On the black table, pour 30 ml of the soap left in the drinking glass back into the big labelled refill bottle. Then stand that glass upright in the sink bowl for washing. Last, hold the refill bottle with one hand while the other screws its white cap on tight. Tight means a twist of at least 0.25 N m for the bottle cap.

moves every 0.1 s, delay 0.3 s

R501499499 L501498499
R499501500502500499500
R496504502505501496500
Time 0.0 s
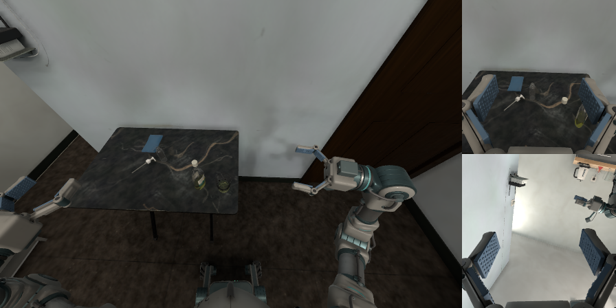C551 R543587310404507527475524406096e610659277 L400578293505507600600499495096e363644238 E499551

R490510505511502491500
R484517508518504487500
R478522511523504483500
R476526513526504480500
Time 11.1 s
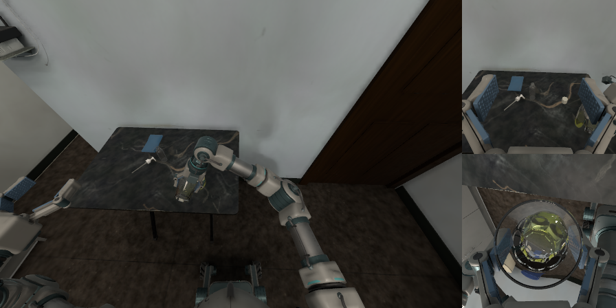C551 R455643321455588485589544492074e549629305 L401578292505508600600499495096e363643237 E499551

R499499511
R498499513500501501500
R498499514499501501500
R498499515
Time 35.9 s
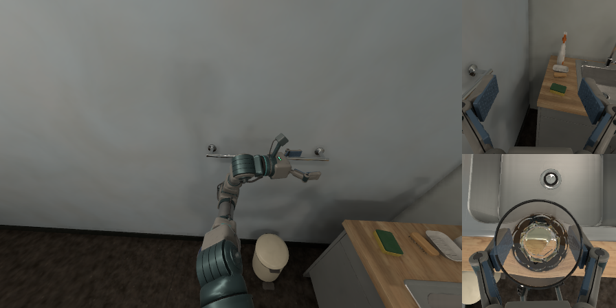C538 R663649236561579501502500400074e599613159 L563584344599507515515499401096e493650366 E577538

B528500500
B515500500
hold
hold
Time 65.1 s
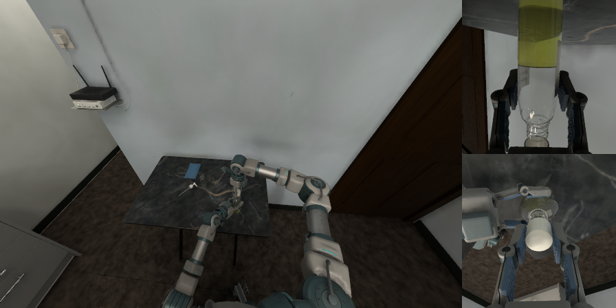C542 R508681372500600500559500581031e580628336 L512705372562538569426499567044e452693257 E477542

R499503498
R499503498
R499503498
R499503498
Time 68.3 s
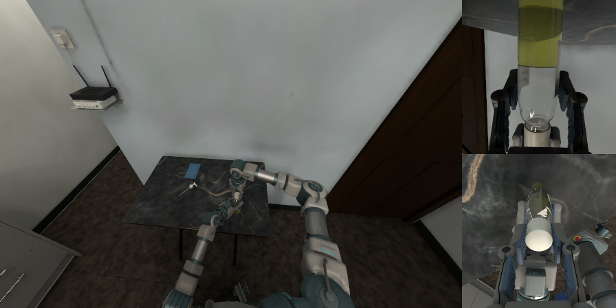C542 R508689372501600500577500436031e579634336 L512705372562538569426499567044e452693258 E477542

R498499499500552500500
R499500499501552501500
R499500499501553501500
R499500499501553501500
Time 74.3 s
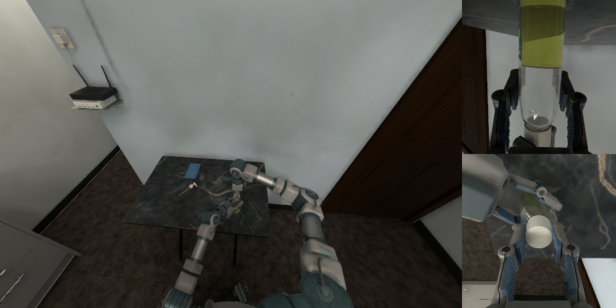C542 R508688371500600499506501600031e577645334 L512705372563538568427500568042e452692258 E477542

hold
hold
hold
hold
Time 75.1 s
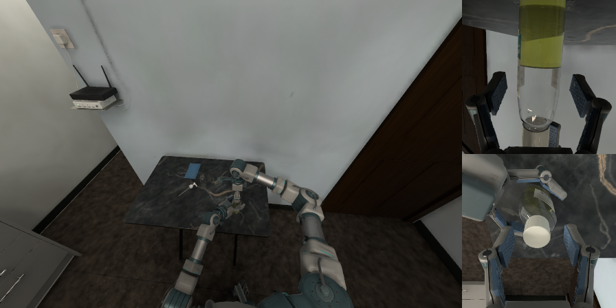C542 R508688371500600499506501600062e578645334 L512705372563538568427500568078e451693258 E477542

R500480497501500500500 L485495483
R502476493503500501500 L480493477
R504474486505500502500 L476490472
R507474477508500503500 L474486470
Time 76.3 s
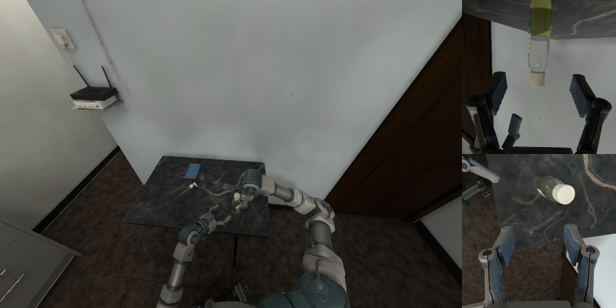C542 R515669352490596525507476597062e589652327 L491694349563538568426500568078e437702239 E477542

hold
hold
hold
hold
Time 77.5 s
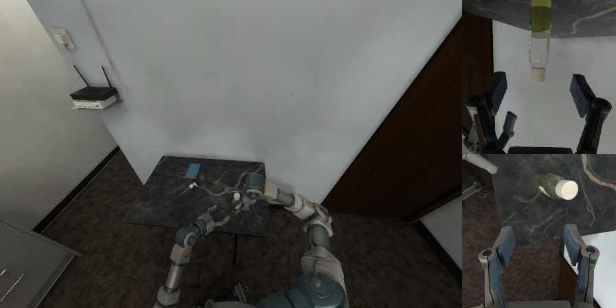C542 R516668350490596527507473596062e588658325 L489692348563538568427500568078e435703238 E477542

hold
hold
hold
hold
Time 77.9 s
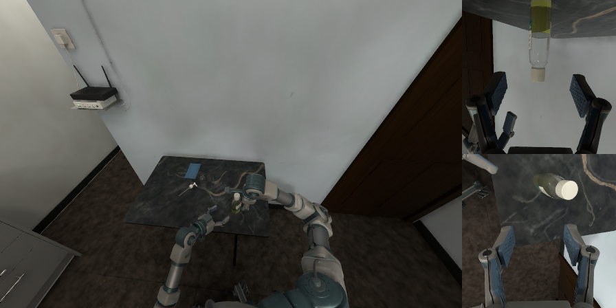C542 R516668350490596527507473596062e588658325 L489692348563538568427500568078e435703238 E477542

hold
hold
hold
hold
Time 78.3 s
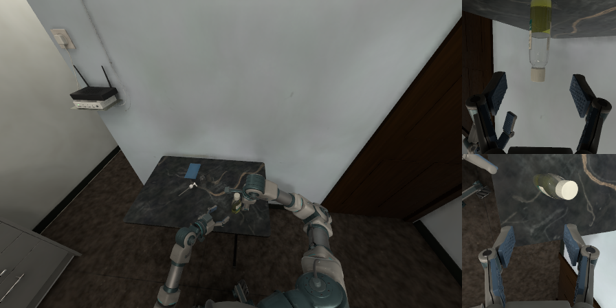C542 R516668350490596527507473596062e588658325 L489692348563538568427500568078e435703238 E477542

done
